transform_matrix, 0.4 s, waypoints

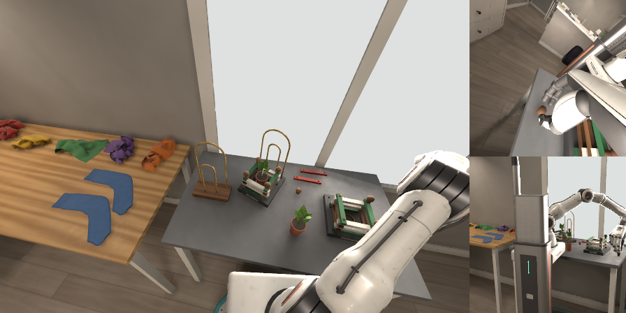R 369 -498 51, -1 1 -100, -94 34 1, 32, tips 21 40 176, 34 94 178, 9 93 177, -14 57 94, -30 56 84. Base. Camera 23 158 792, 71 3 -70, 4 -100 0
matrix: -0.345 -0.939 -0.006 0.369 -0.939 0.345 0.008 -0.498 -0.005 0.008 -1.000 0.051; gripper: 0.032; thumb: 0.021 0.040 0.176; index: 0.034 0.094 0.178; middle: 0.009 0.093 0.177; ring: -0.014 0.057 0.094; little: -0.030 0.056 0.084
base: 0.000 0.000 0.000

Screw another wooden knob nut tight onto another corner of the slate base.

matrix: -0.344 -0.939 -0.004 0.370 -0.939 0.344 0.005 -0.500 -0.004 0.006 -1.000 0.032
